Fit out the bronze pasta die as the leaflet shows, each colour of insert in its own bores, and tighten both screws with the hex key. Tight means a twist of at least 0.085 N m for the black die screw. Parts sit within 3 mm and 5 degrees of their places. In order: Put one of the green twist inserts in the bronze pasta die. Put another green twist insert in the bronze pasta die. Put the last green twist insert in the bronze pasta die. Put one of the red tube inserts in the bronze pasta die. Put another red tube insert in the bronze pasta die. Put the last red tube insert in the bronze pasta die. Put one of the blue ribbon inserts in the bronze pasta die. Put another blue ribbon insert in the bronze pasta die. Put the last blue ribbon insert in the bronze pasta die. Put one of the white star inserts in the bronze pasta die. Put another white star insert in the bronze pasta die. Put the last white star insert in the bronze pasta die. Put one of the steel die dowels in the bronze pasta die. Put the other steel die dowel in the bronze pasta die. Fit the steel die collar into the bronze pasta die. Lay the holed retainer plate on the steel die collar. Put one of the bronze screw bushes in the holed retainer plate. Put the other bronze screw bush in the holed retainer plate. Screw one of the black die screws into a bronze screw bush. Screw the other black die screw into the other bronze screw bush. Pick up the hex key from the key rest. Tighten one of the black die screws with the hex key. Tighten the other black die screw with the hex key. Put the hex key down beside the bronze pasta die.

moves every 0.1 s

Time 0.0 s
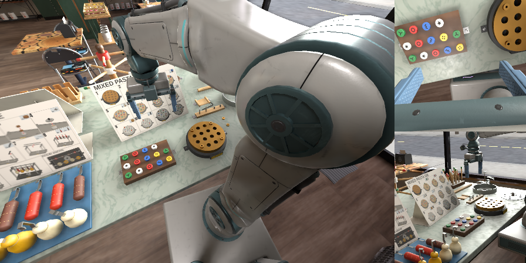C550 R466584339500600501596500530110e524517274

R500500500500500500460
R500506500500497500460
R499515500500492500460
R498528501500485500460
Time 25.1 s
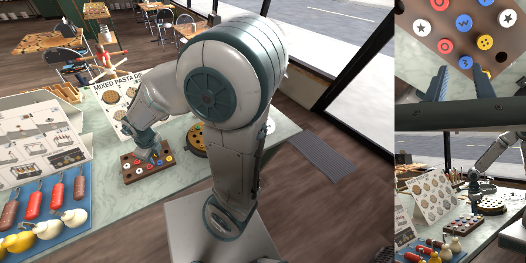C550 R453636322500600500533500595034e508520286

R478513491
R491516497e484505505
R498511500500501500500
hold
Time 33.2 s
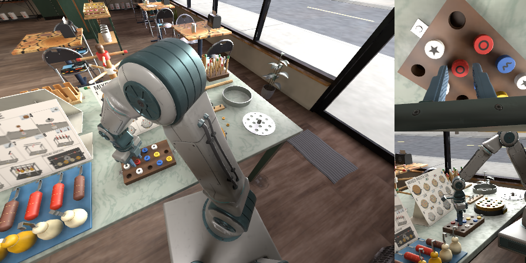C550 R431646325499600500533500595034e489528294

R501508500
R500504500
hold
R500500500
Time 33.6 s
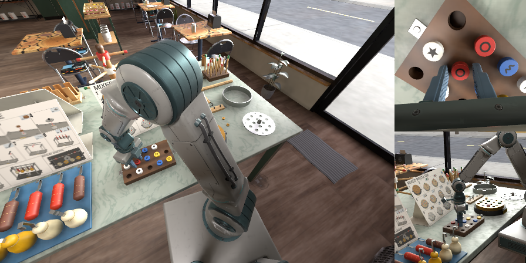C550 R431647325499600500533500595034e488528295

R500500500500500500476
hold
hold
hold
R500498500
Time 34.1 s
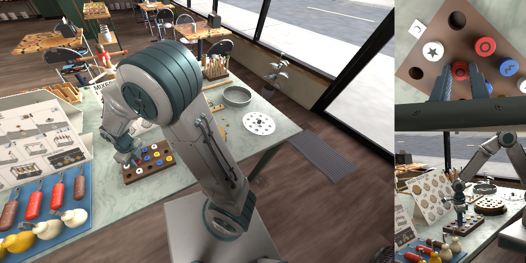C550 R431647325499600500533500595024e488528295

R500490500
R501479501
R507467507
R514462515
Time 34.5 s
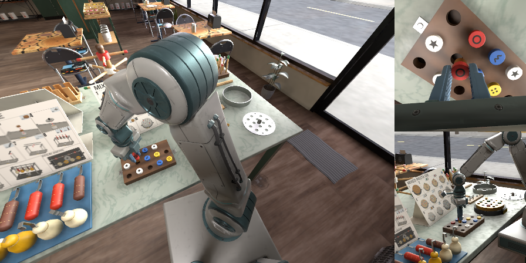C550 R433637328499600500533500595024e493526293

R525473526
R533488535
R536497539
R537499538
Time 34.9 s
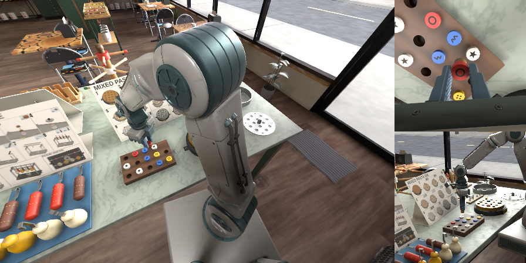C550 R448631342499600500533500595024e501523294

R539499537
R540499536
R542499533
R544499531
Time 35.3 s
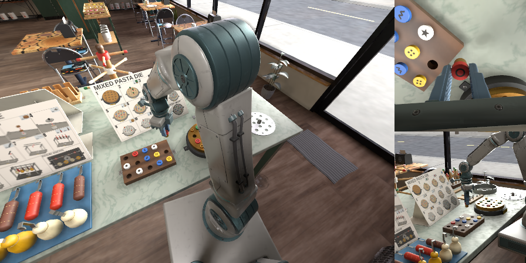C550 R466631358499600500533500595024e506523297

R545498528
R547498526
R548497523
R549497521
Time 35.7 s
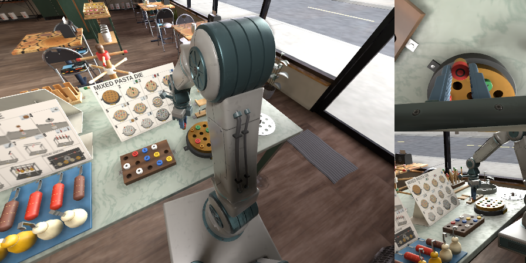C550 R487630368499600500533500595024e512522300

R550497519
R550497519
R544501516
R536507513
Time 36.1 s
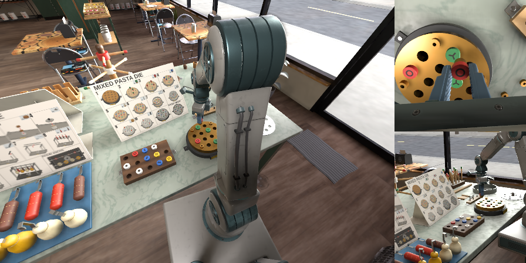C550 R507630376499600500533500595024e516523303

R521513508
R509515503
R502510501
hold
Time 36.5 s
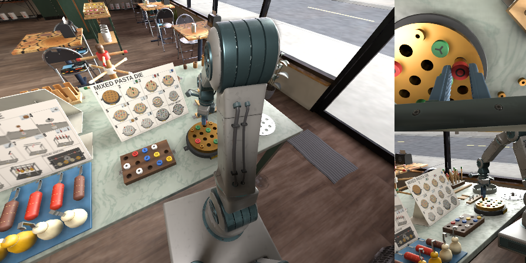C550 R511635377500600500533500595024e517524307

R500500500
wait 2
R501502499
R501506499
R501509500
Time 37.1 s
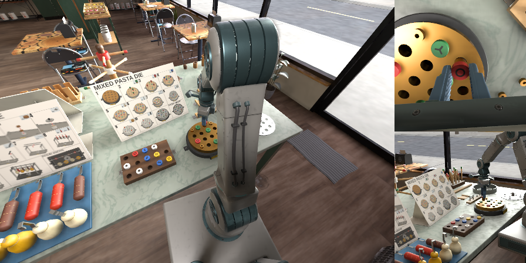C550 R511636377500600500533500595024e517524308

R500510500e495503506
R500512500e494504507
R500511500
R500507500
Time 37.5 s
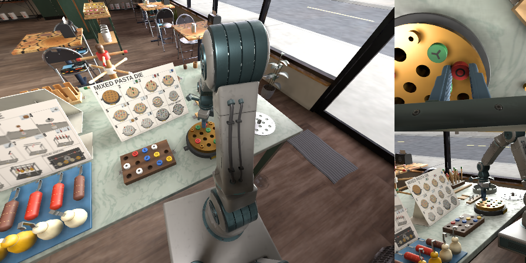C550 R511641377500600500533500595024e515526310

hold
hold
R500501500499501500510
hold
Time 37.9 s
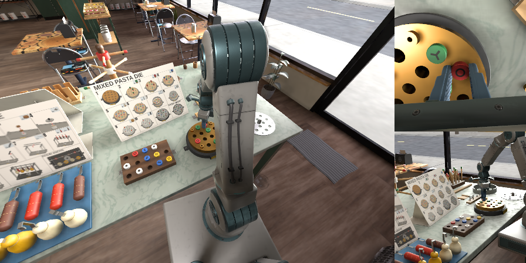C550 R511642377500600500533500594033e515526311

hold
hold
R500495499
R500487500
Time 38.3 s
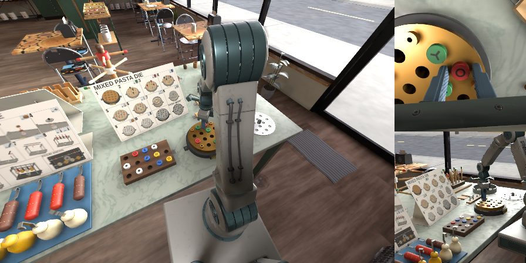C550 R511641377500600500533500594034e515526310

R495482497
R485483493
R472489487
R461495481
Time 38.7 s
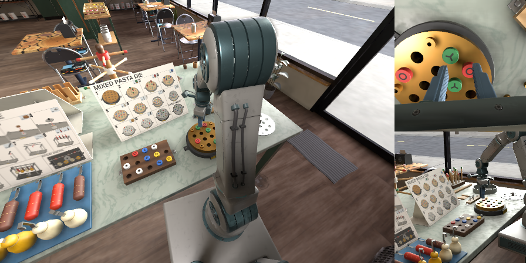C550 R505634374500600500533500594034e515523304

R456500478
R454501477
R454501478
R454501477
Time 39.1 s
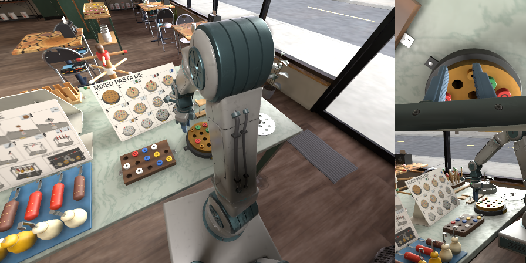C550 R485635365500600500534500594034e511523300

R454501477
R454501477
R454501478
R454501478
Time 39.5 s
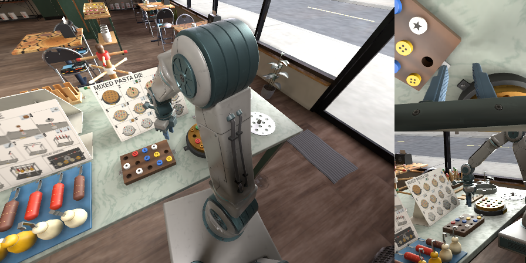C550 R464635355500600500534500594034e505523298

R453501478
R454501478
R454501478
R454501477
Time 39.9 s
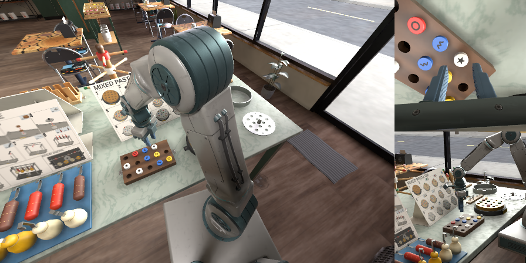C550 R444635345500600500534500594034e497525298

R457503478
R461506481
R471511486
R486516493
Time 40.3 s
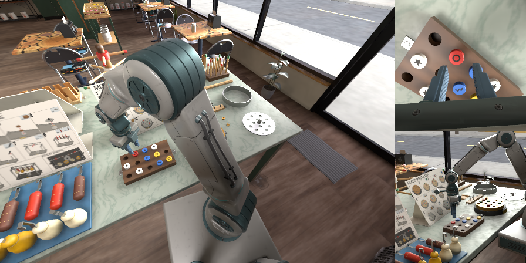C550 R427638337500600500533500594034e488529298

R497514498
R500507500
hold
hold
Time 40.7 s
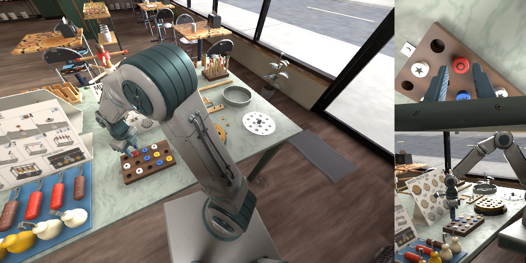C550 R426642336499600500533500594034e486530299

hold
R501504500
R500509500e494503499
R500511501
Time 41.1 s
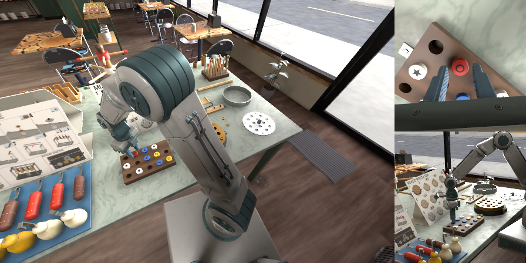C550 R426645336499600500533501594034e484531299

R500510500
R501507501
R500504500
R500502500
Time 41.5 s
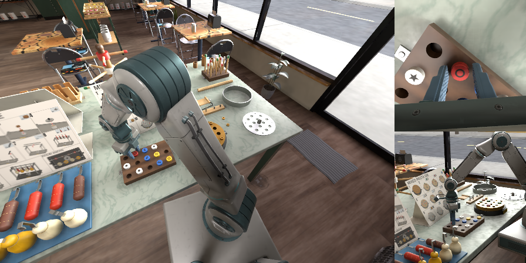C550 R426647336499600500533501594034e483532300

hold
hold
R500500500500499500476
hold
hold
